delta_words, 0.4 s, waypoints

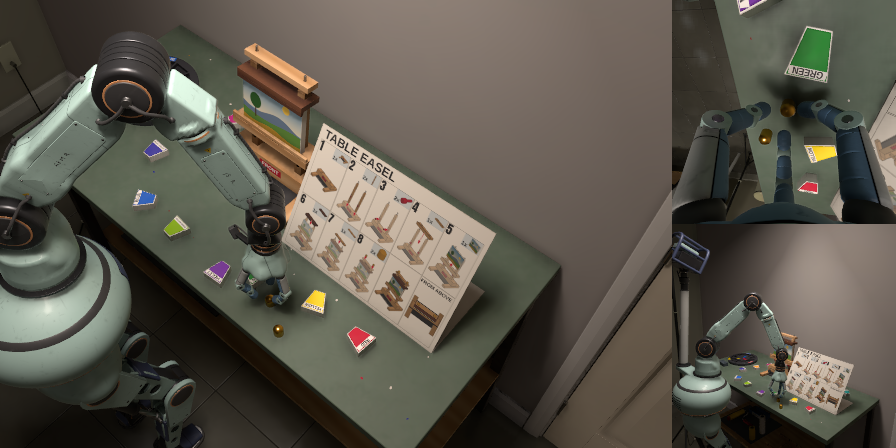R -150 1253 726, -7 99 -9, 95 10 31, 36, tips 0 -26 147, 23 13 147, -23 13 147. Base. Camera 1304, 0 81 58, 100 0 0

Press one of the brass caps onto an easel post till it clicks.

R right 5 down 32 near 1 close 1t500500500i500500500m500500500 B500500500
